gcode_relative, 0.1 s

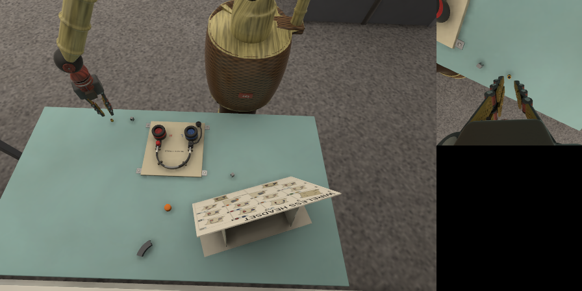R 269 -616 73, 0 1 -100, 50 -87 -1, 24. Base. Camera 851 -122 887, -47 1 -88, -3 100 2

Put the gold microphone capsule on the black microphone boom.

G91 G1 X0.1 Y0.3 Z-6.7
